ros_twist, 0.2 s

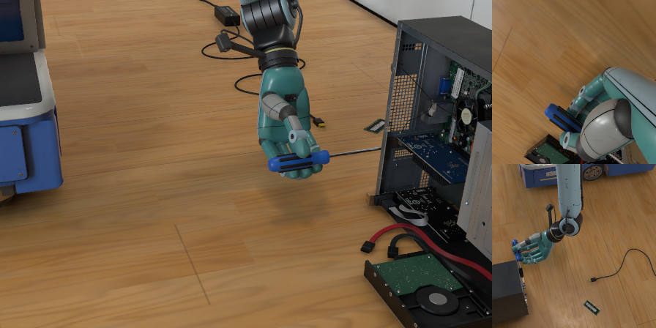R 442 615 91, 98 4 -21, -20 -8 -98, 18, tips 18 38 148, 25 75 149, 4 74 150, -15 72 144, -33 70 130. Camera 1283 236 573, -83 29 -47, 32 95 3

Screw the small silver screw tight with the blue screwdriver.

twist: {linear: {x: 0.001, y: -0.012, z: -0.004}, angular: {x: 0.00, y: 0.00, z: 0.00}}
gripper: {position: 0.004}
thumb: {thumb_x: 0.000, thumb_y: 0.000, thumb_z: 0.000}
index: {index_x: 0.000, index_y: 0.000, index_z: 0.000}
middle: {middle_x: 0.000, middle_y: 0.000, middle_z: 0.000}
ring: {ring_x: 0.000, ring_y: 0.000, ring_z: 0.000}
little: {little_x: 0.000, little_y: 0.000, little_z: 0.000}
